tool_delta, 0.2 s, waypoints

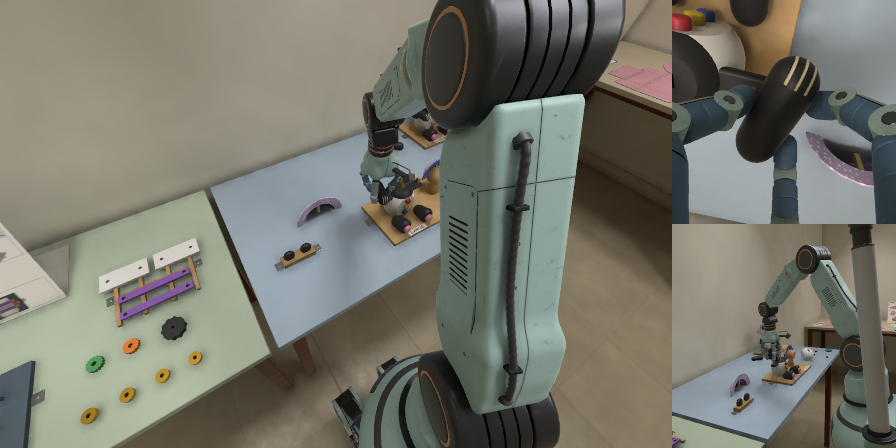R 117 532 527, 8 100 4, -97 9 -22, 34, tips 0 -29 147, 20 13 145, -20 13 145. Base. Head -31 52. Camera 675, 0 79 62, 100 0 0

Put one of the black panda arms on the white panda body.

R503480496501500475485t500512496i499492499m500492498 B500500500 E500500
